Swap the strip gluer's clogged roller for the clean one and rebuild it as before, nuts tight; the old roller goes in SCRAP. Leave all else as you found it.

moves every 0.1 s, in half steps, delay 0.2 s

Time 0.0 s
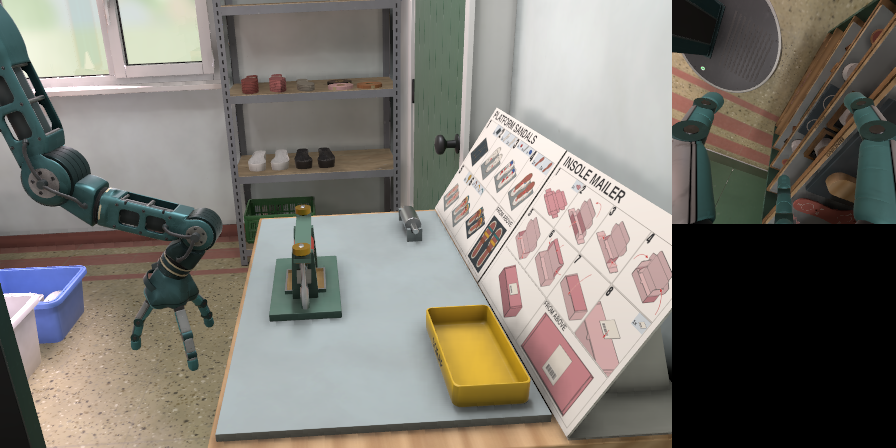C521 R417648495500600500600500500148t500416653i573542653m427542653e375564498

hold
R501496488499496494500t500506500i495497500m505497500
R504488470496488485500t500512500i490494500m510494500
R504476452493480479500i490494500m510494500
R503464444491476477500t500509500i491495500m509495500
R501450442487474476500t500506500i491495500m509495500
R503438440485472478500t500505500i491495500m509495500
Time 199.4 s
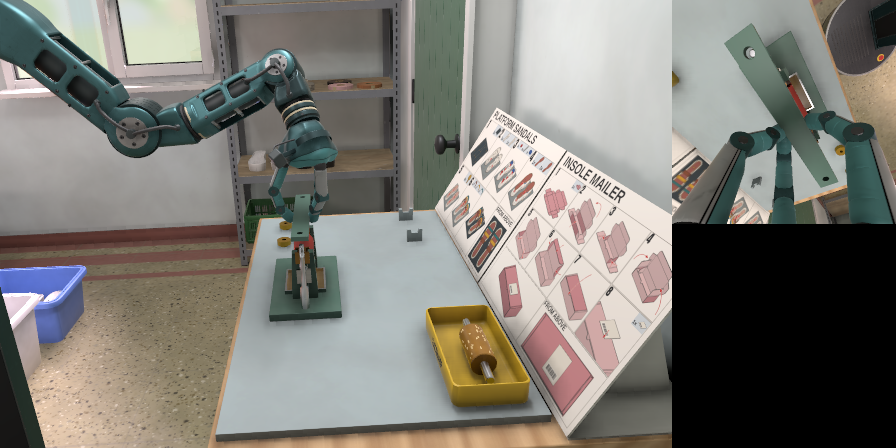C521 R484583490500600500447500585015t500495653i531518652m494503653e412545502

R500516500
R500516500
hold
R498502500
hold
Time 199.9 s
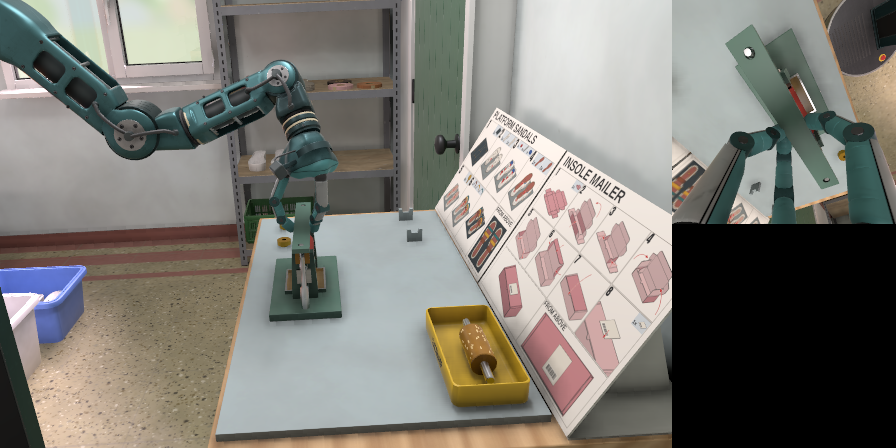C521 R484588490500600500447500585015t500495653i531518652m494503653e411546502

hold
R500504500
R500512500
R500516500
R500514500
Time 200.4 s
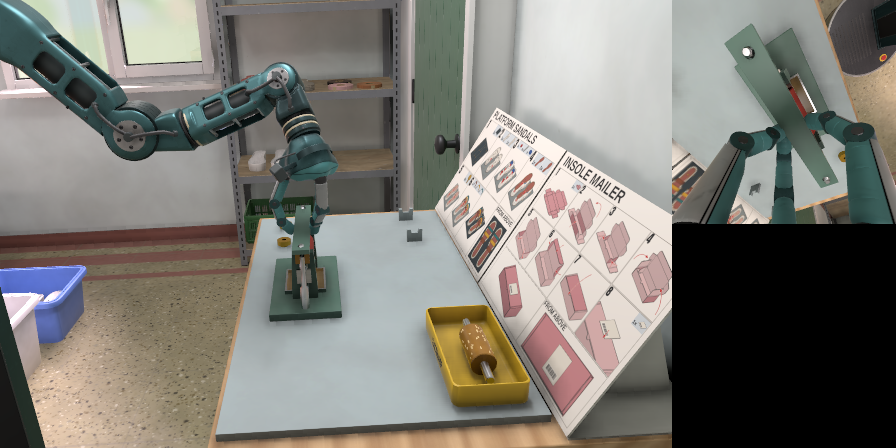C521 R484589490500600500447500585015t500495653i531518652m494503653e411546502

R500508502
hold
hold
R498498500
hold
hold
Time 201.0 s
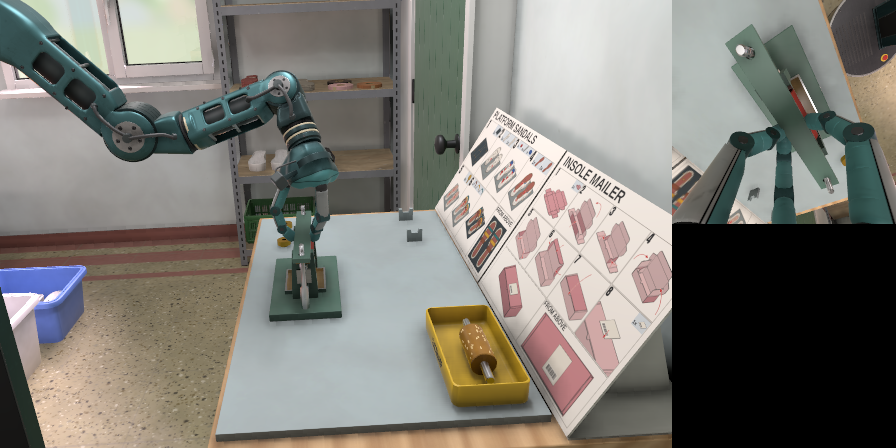C521 R484592490500600500447500585015t500495653i531518652m495503653e410547502

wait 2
Rt500525483i471483486m530483474
R500498500t500510494i488493496m513493492
Rt500499500i500500501m499500500
Rt500499500i501500500
Rt500499500i501501500m499501500
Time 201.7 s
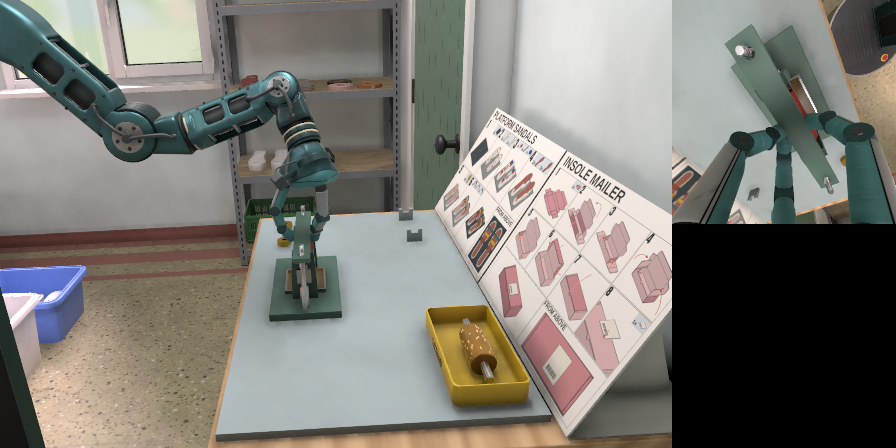C521 R484592490500600500447500585015t500495653i531518652m494503653e410547502

R498496500t500498499i501501499m499501499
R498478500500498500500t500495499i503502499m496502499
R500458504t500482499i509505500m487508499
R497440526500496500500t500475498i513508500m481511499
R492434549500494500500t500476500i516509501m480512500
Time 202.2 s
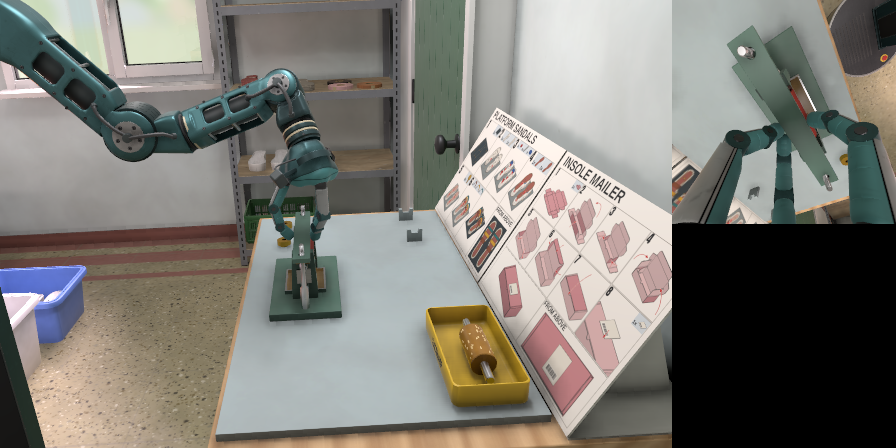C521 R484590490500600499447500585023t500490653i534520652m491505653e410547502

R485448577500490502500t500481500i516509500m481511500
R481472594500488502500t500487501i513507500m485508500
R476494602500488502500i507504500
R470510601502488500500i501501500
R466526597502486500500i498499500
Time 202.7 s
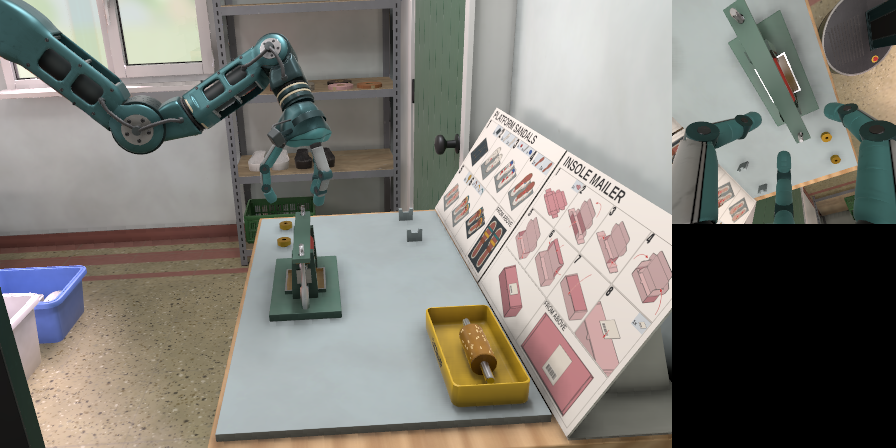C521 R482577505500600499441501581078t500459652i554531653m466519653e411545509

R463538590500486500500i496498500
R462550584500488500500i496498500
R463562576502490500500i496497500
R466576562502490500500i496498500
R472584549500492500500i496497500
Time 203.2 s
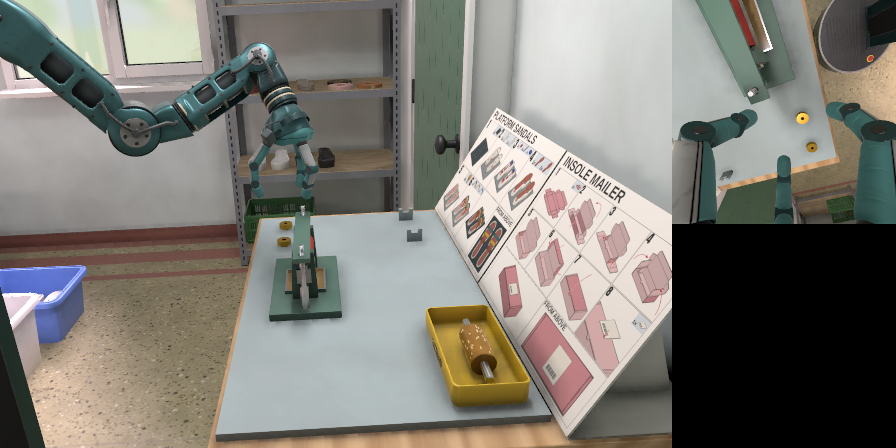C521 R473584529500600499432501573084t500456653i554531653m462522652e403549519

R480580530i496497500
R490566515502498500500i495497500
R498548504i495497500
R500530502i496497500
R500514500i496498500
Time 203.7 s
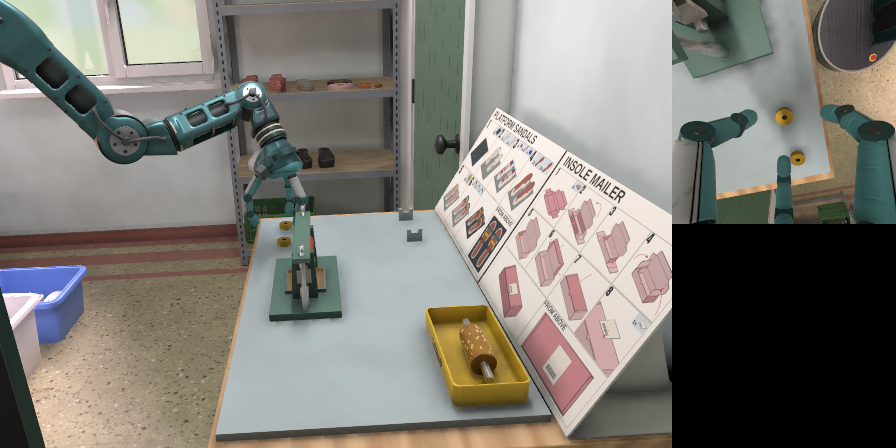C521 R466604540500600499428500570079t500456653i548528653m462522652e396553522

Ri496498500
Ri496497500
Ri495497500
R500502500
R502514500
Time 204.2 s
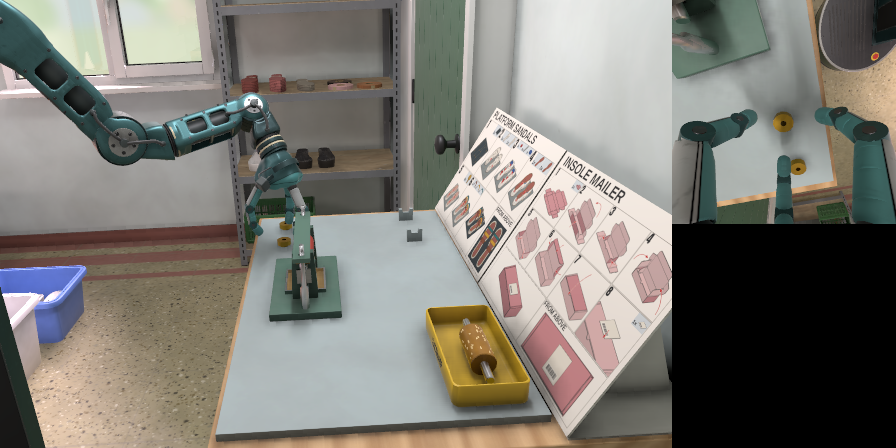C521 R466608541500600500428500569075t500456653i542524653m462522652e396554522

R502528500500498500500
R502534500
R500534500
R500520500
hold
